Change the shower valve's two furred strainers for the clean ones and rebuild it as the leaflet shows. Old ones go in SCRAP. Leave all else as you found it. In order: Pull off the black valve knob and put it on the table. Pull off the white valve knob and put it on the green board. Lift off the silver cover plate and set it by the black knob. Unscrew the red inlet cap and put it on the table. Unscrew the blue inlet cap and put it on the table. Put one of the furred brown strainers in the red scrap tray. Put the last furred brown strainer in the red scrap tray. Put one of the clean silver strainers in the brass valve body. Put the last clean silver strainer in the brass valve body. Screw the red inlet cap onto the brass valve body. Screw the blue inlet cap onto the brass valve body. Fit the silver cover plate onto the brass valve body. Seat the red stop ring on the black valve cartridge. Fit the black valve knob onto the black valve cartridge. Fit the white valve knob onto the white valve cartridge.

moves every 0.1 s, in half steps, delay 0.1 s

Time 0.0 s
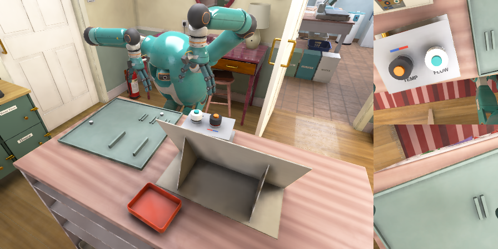C537 R439619493500600500577500436126t500425646i512574647m488574647e377571534 L509588428500600501423500564126t500575645i512426647m488426647e561546479

hold
R500492500e501506496 L500492500e505504495
R502476500498500502500e503508494 L502476502e514502486
R502458500e506498497 L504458503498500502500e516486486
R502446502e510484501 L504446503e511468493
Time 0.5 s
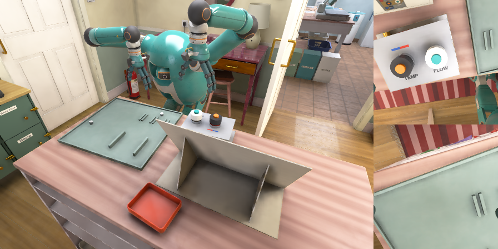C537 R439615493500600499577499436126t500425646i512574647m488574647e377572533 L509584428500600500423500564126t500575645i512426647m488426647e562546478

R500446502e512478504 L502444502e502456500
R500452500e513478506 L500452502500500500500e497448506
R498464500e513482510 L498464500e495444509
R500482500e510490513 L497482496502500498500e492442511
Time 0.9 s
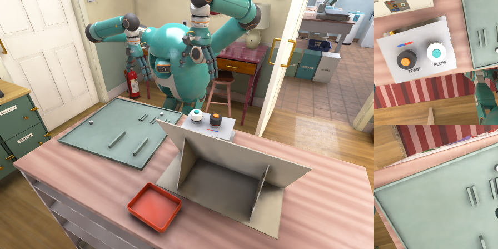C537 R439603493500600499577499436126t500425646i512574647m488574647e380567534 L510573429499600499423500564126t500575645i512426647m488426647e563537478

R498502498502500498500e507508507 L495502493
Re502514500
L498508498
hold
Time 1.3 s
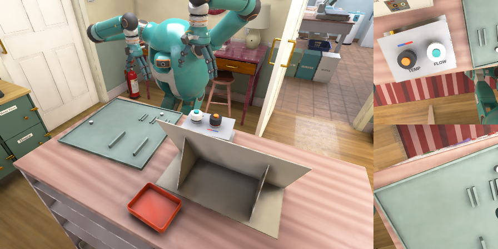C537 R439603493501600500577500436126t500425646i512574647m488574647e381568535 L509573428500600501423500564126t500575645i512426647m488426647e561529479

hold
hold
B500502502
B499506505
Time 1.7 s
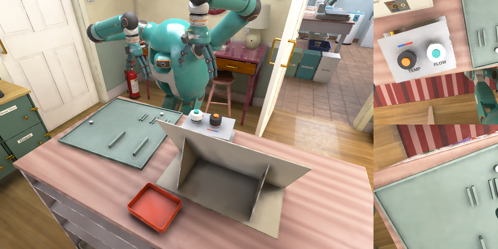C537 R439603493500600500577500436126t500425646i512574647m488574647e381568535 L509572428500600500423500563126t500575645i512426647m488426647e561529479

B499510508
R504500499 B499514510
B498518513
B498522516
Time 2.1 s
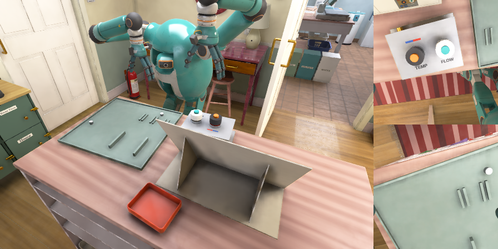C537 R445603489500600500579500438126t500425646i512574647m488574647e385568531 L517572426500600500421500561126t500575645i512426647m488426647e567529478

B497525519
B497528521
B497530524
B496532525
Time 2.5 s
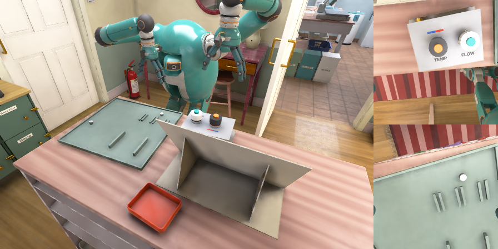C537 R460603481500600500582500443126t500425646i512574647m488574647e397568520 L536572422500600500418500557126t500575645i512426647m488426647e581529477

B496534526
B496536527
B496537528
B496538529
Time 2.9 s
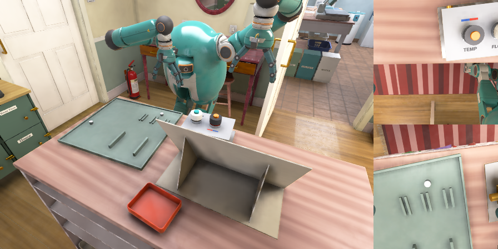C537 R481603471500600500587500450126t500425646i512574647m488574647e414568505 L561572419500600500413500550126t500575645i512426647m488426647e601529478

B495538529
B495537529
B496537528
B496536527
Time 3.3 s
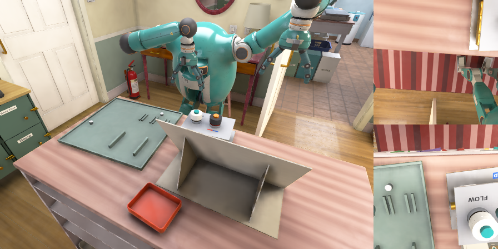C537 R504603462500600500591500458126t500425646i512574647m488574647e435568490 L589572417500600500409499542126t500575645i512426647m488426647e624529480

B496534526
B496532525
B497530524
B497528521
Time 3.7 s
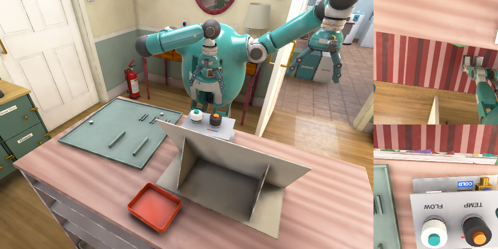C537 R526603456500600500594500465126t500425646i512574647m488574647e455568478 L614572418499600500406499534126t500575645i512426647m488426647e644529483

B497525519
B498521516
B498518514
B499514511
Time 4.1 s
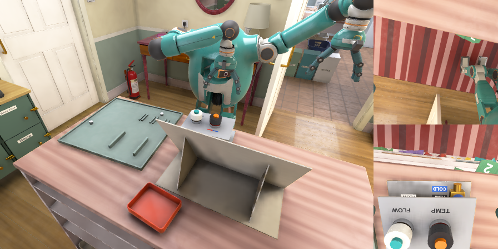C537 R541603453500600500596500471126t500425646i512574647m488574647e470568471 L631572420499600500404499529126t500575645i512426647m488426647e659529487

B499510508
B499506505
hold
hold
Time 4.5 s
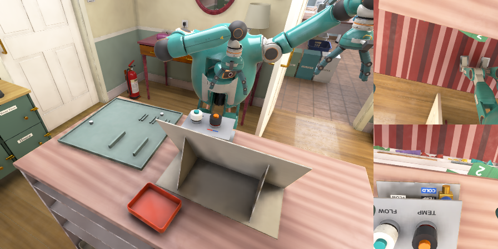C537 R547603452500600500596500473126t500425646i512574647m488574647e477568468 L638572421499600500404499527126t500575645i512426647m488426647e665529489

hold
hold
hold
hold
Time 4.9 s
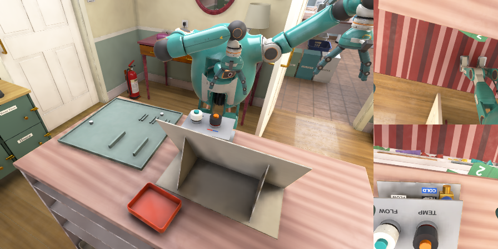C537 R547603452500600500596500473126t500425646i512574647m488574647e477568468 L637572421500600500404500527126t500575645i512426647m488426647e665529489

hold
hold
hold
R498500498500496500500
R493500495500492500500
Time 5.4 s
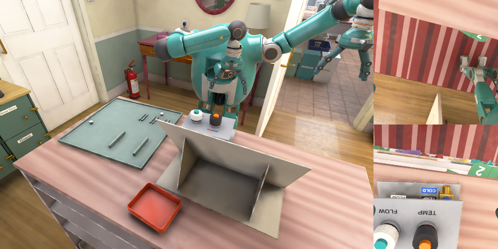C537 R547603452500600500596500473126t500425646i512574647m488574647e477568468 L637572421500600500404500527126t500575645i512426647m488426647e665529489

R487502494500486500500e487490504
R483502492500480500500e483484506
R479500489500476500500e481484508
R474500486500470500500e477484509
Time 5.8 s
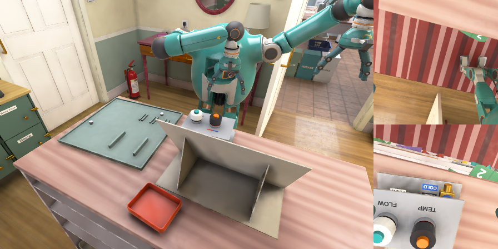C537 R544603450500600500599500485126t500425646i512574647m488574647e475566469 L637572421500600500404500527126t500575645i512426647m488426647e665529489

R470500484500466500500e472480510
R466502481500462500500e470478512
R462500481500460500500e468476516
R458498480500456498500e465474520
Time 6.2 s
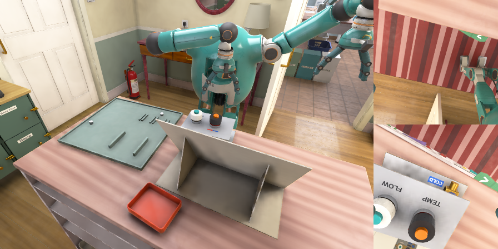C537 R537603447500600500599500512126t500425646i512574647m488574647e469562471 L637572421500600500404500527126t500575645i512426647m488426647e665530489

R456500482500454498500e463476521
R452498482500454498500e465478522
R452496480498454498500e465476524
R452496482499454496500e464476526
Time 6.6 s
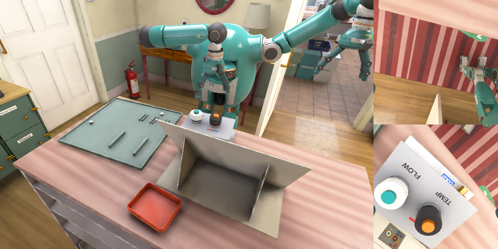C537 R527603443502600500589498545126t500425646i512574647m488574647e461557476 L637572421500600500404500527126t500575645i512426647m488426647e665529489

R450498483499454496500e464478528
R452494484497456496500e466478528
R453494486497458496500e468480528
R455496488497460496500e470484526
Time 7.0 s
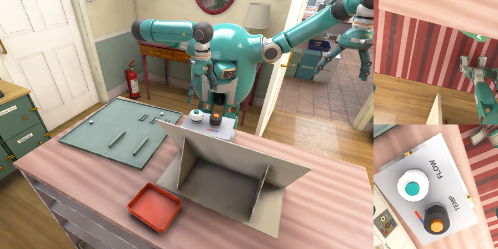C537 R516602439506600499569497572126t500425646i512574647m488574647e453552482 L637572421500600500404500527126t500575645i512426647m488426647e665529489

R459492489495464495500e472484527
R463496491495468495500e475488525
R467496494494472497500e479490521
R473494494494476497500e483488520
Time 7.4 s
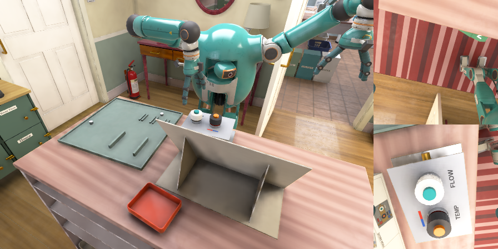C537 R507601437510599497548498588126t500425646i512574647m488574647e447549487 L637572421500600500404500527126t500575645i512426647m488426647e665529489

R478498495496482497500e488492515
R484498496498488500500e492492511
R490500499498492500500
hold
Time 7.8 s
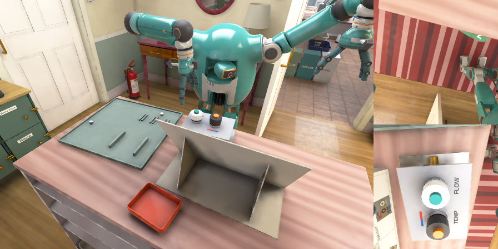C537 R503600436511599496536500593126t500425646i512574647m488574647e444547491 L637572421500600500404500527126t500575645i512426647m488426647e665529489

hold
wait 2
L500502498500498502500
L501506496497496504500
L503514494497492508500
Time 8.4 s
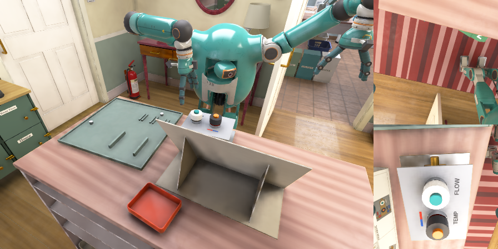C537 R503600436511599495535500593126t500425646i512574647m488574647e443547491 L637572421499600500404499526126t500575645i512426647m488426647e665529489

L503520490496488512500
L500526486496486518500
L496532483495482522500e528534502
L490540481495478524500e530540500
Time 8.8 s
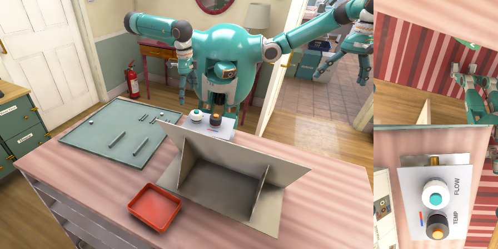C537 R503600436511599495536500593126t500425646i512574647m488574647e443547491 L637577418488599496402489517126t500575645i512426647m488426647e671536489

L483544476496476528500e533550494
L473548472498476532500e532558490
L460552470499474536500e530566486
L444554468503474541500e527576477
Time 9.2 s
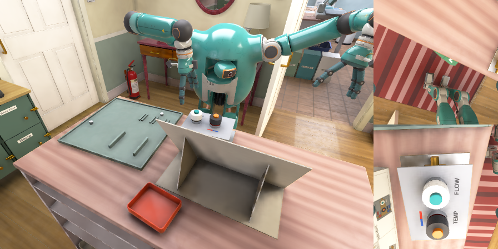C537 R503600436511599495536500593126t500425646i512574647m488574647e444547491 L633586414471595491404471502126t500575645i512426647m488426647e676544488

L428550468506474543500e520580470
L417550471513474542500e509582459
L415540475520474535500e498574453
L421532484527476526500e488558452
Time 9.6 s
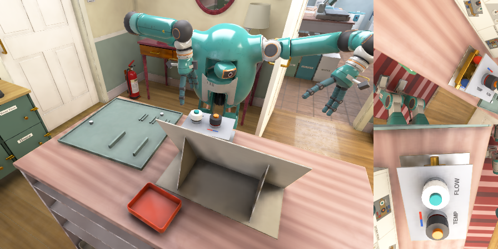C537 R503600436511599495536500593126t500425646i512574647m488574647e443547491 L617597407445583488419444481126t500575645i512426647m488426647e680562481

Re500500500 L426528492534478519500e480548451
L430522497535480509500e473536448
L427518500536482503500e467526447
L421518504536484499500e459522442
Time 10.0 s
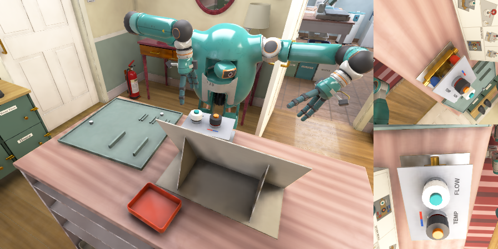C537 R503600436511599495536500593126t500425646i512574647m488574647e444546491 L598604405436577498434443451126t500575645i512426647m488426647e674574467

L416512507535484495500e453514441
L412510511532486490500e449508443
L411500514528486488500e443494444
L415502517526486483500e438488447
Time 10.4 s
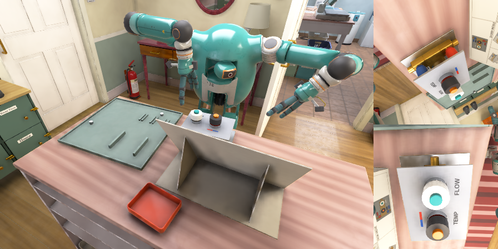C537 R503600436511599495536500593126t500425646i512574647m488574647e443547491 L582606407439578510437459434126t500575645i512426647m488426647e665576457

L417496519523488479500e432480449
L420494522517486476500e431472455
L428496523514486474500e435468461
L437490522509486475500e437460470
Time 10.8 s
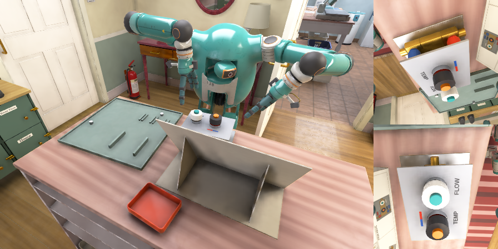C537 R503600436511599496536500593126t500425646i512574647m488574647e444547491 L563606412450585518440482422126t500575645i512426647m488426647e651572446

L443492523505484474500e437460473
L449486519501484474500e440456482
L457490519499484474500e443458486
L464488515497484477500e449458491
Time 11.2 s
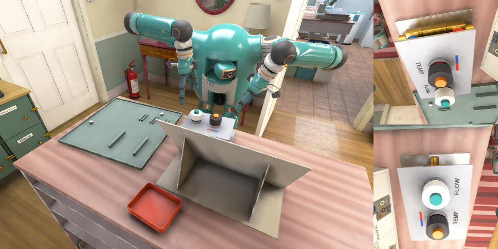C537 R503600436511599496536500593126t500425646i512574647m488574647e444547491 L551604417466592518447497415126t500575645i512426647m488426647e637563440

L470492514495484479500e452464494
L474488511492486481500e458464498
L481490510492488485500e464464501
L485492506494490487500e471472502
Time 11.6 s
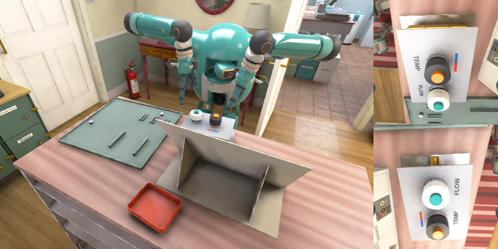C537 R503600436511599495536500593126t500425646i512574647m488574647e444546491 L544601420482598509458501409126t500575645i512426647m488426647e624553439

L487494504495492489500e476482501
L492494503497494494500e484484502
L496496501497496496500
L498496502
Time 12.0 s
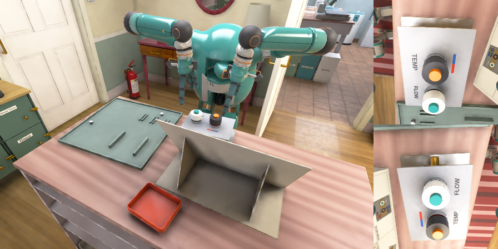C537 R503600436511599495536500593126t500425646i512574647m488574647e443547491 L542600421488599505464500407126t500575645i512426647m488426647e620549439

hold
hold
Rt500501500i500499500m500499500 L500502500t500499500i500501500m500501500
R502504498t500509500i500491500m500491500 L496506501t500491500i500509500m500509500
R506510497t500512500i500488500m500488500 L492510503t500488500i500512500m500512500
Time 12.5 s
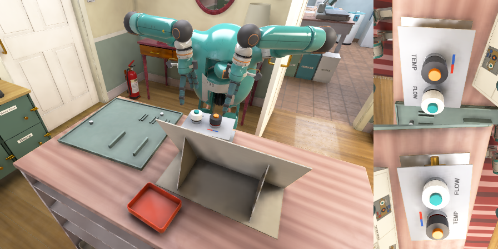C537 R503600436511599495536500593126t500425646i512573647m488573647e443547491 L542600421489599504464500407126t500575645i512426647m488426647e620549439

R509512495t500511500i500489500m500489500 L492514503t500489500i500511500m500511500
R509512495t500508499i500490499m500490499 L492514503t500492500i500511500m500511500
R508512497t500507500i500489500m500489500 L492514503t500493500i500511500m500511500
R506512497t500506500i500489500m500489500 L490514503t500494500i500511500m500511500
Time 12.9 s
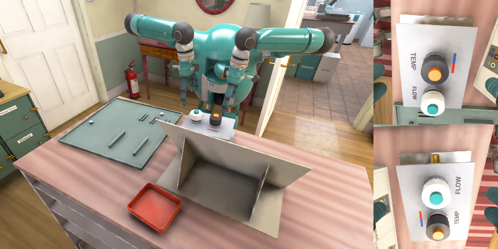C537 R504602435511599495536500593105t500438646i512560647m488560647e444548490 L540603422489599504464500407105t500562646i512440647m488440647e619550439

R506512497t500506500i500488500m500488500 L490514503t500494500i500511500m500511500
R508512497t500507500i500489500m500489500 L492512503t500494500i500511500m500511500
R508512497t500508500i500489500m500489500 L492512503t500493500i500511500m500511500
R508512497t500508500i500495500m500495500 L492514503t500492500i500504500m500504500
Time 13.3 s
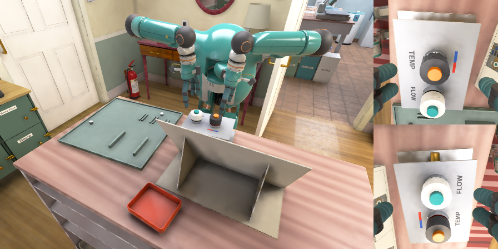C537 R506605434511599495536500593083t500446646i512546647m488546647e445549488 L538606422489599504464500407085t500555646i512453647m488453647e617551438

R509512495t500508500i500496500m500496500 L490514503t500491500i500505500m500505500
R507510495t500509500 L490512503t500491500
R506510497t500501500i500496500m500496500 L492512503t500500499
R506512497t500512498i500487498m500487498 L492514503t500489498i500512498m500512498
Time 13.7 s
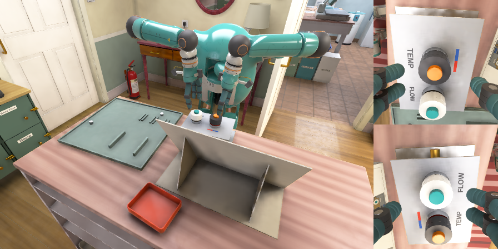C537 R508608433511599495536500593066t500457646i512540647m488540647e447550487 L535609423489599504464500407066t500544646i512460647m488460647e615553437

R508514497t500502500i500498500m500498500 L492514503t500499500i500501500m500501500
R506514497t500514498i500493499m500493499 L492514503t500486499i500508499m500508499
R504516499t500498501i500506501m500506501 L494518501t500501501i500495501m500495501
R502518498t500497500 L498520502t500501500
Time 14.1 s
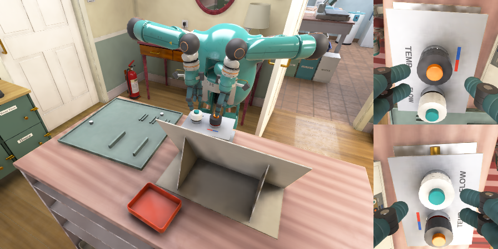C537 R509611432511599495536500593051t500465645i512533646m488533646e448552485 L534612424489599504464500407053t500536645i512466646m488466646e614554437

R502512500 L500514500
R500504500t500497500i500503500m500503500 L500504500500498502500i500497500m500497500
L500500500t500501500
L500500500500500500500
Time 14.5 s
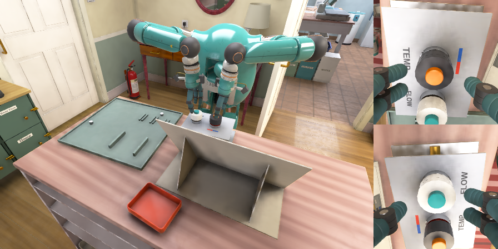C537 R510613432511599495536500593061t500460645i512538647m488538647e448553485 L534614424488599504465500406061t500540645i512462647m488462647e614555437

R500502500 L500502500
R504514499502500500500e504500497 L496514501
R508526497e507506493 L492526503
R509532495e505516491 L492532503
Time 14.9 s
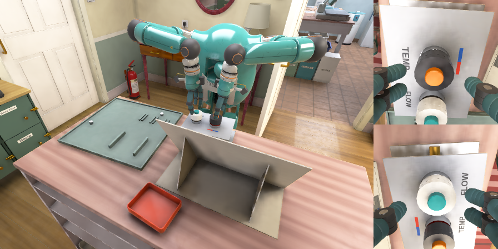C537 R510615432511599496536500593062t500460645i512539647m488539647e448553485 L533616424488599504465500406062t500540645i512461647m488461647e614556436

R504534497e503516492 L494530501500500500500
R502532500e501512496 L498530502
R502524500 L500524500
L500512500
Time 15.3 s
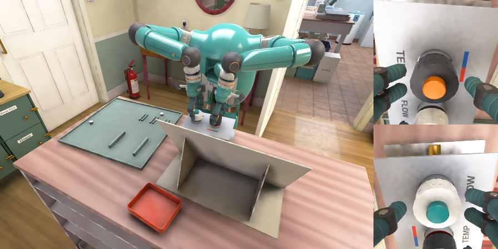C537 R511622432511599496536500593062t500460645i512539647m488539647e449556483 L532623424489599504465500406062t500540645i512461647m488461647e612559436

R500504500
hold
Rt500504500i500496500m500496500 Lt500496500i500504500m500504500
Rt500512500i500488500m500488500 Lt500488500i500512500m500512500
Rt500512500i500488500m500488500 Lt500488500i500512500m500512500
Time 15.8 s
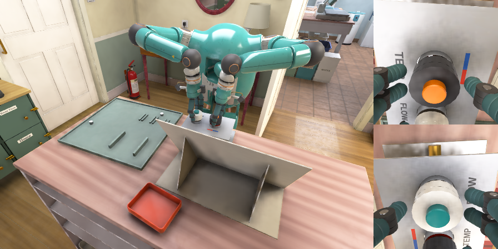C537 R511623432511599496536500593059t500461645i512537647m488537647e449557483 L532624424488599504465500406059t500538646i512463647m488463647e612560435

Rt500511500i500489500m500489500 Lt500492500i500508500m500508500
R500500500t500507498i500494498m500494498 Lt500491498i500506498m500507498
Rt500520493i500485495m500484495 Lt500478492i500516495m500517495
Rt500532486i500476491m500475491 Lt500467485i500525491m500526491
Rt500532487i500476492m500474492 Lt500467486m500526491
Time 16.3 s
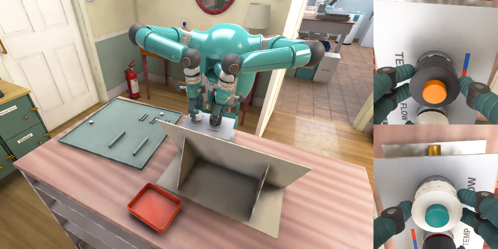C537 R511623432511599496536500593043t500470645i512530646m488530646e449557483 L532624424488599504465500406043t500530645i512470646m488470647e612560435

Rt500533486i500473491m500472491 Lt500467486i500527492m500528491
Li500527491
R500498500500498500500
hold
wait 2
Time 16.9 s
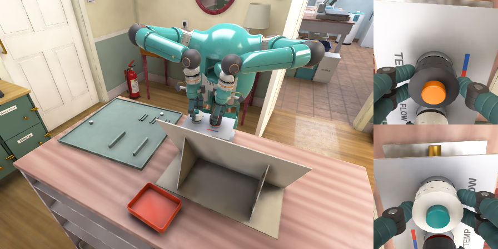C537 R511623432511599496535500594042t500471645i512529646m488530646e449557483 L532624424488599504465500406042t500529645i512471646m488470647e612560435

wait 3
R502490500 L498500502
R502482500 L498504502
R500474500
R500480500
R498482500
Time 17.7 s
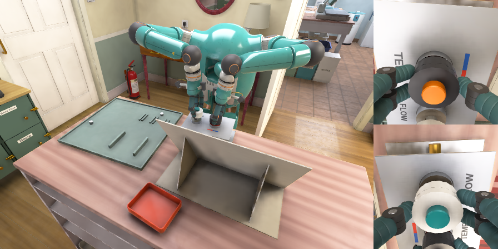C537 R511619432511599496535500594042t500471645i512529646m488530646e449555483 L532624424488599504465500406042t500529645i512471646m488470647e612560435

R498482500
R498488500
hold
hold
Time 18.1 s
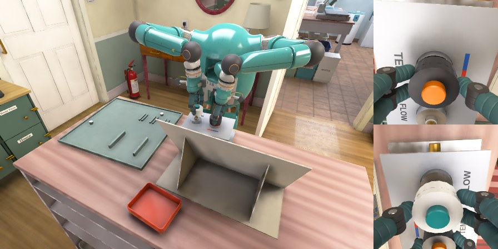C537 R511616432511599496535500594042t500471645i512529646m488530646e449554483 L532624424488599504465500406042t500529645i512471646m488470647e612560435

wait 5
R501508510
R503516521
R502520516 L500498502
R501520506 L500490502
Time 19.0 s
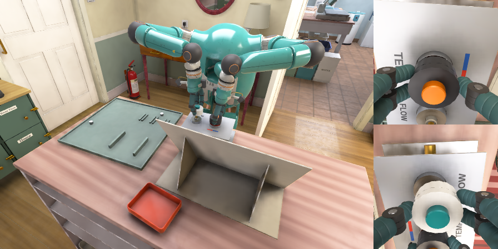C537 R512619434511599496535500594042t500471645i512529646m488530646e448555484 L532624424488599504465500406042t500529645i512471646m488470647e612560435

R500514502 L498484502
L498478502
L500482500
L500484500
